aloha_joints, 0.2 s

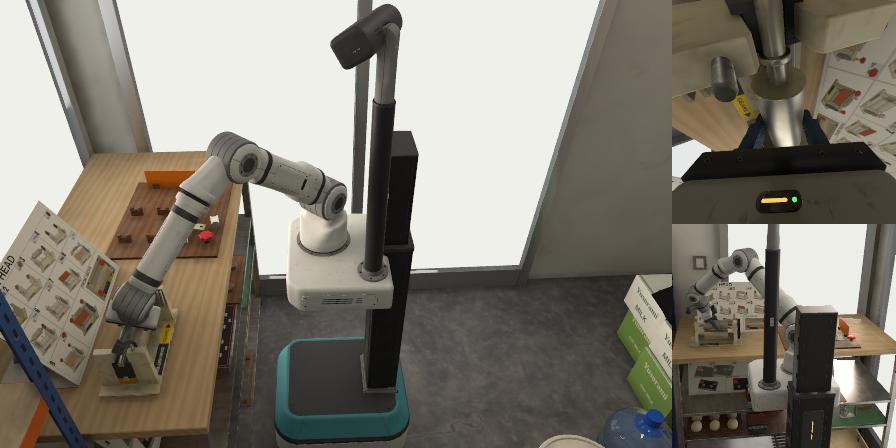R joints -48 43 86 -36 65 -19, 538 352 102, 31 -45 -84, 94 2 34, 50. Torso joints 556. Base. Camera 84 1231 1099, -4 -78 -62, -100 4 1
[-0.837, 0.749, 1.507, -0.631, 1.127, -0.324, 0.45, 0.556, 0.000, 0.000, 0.000]

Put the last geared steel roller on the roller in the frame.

[-0.840, 0.745, 1.504, -0.630, 1.137, -0.326, 0.36, 0.556, 0.000, 0.000, 0.000]
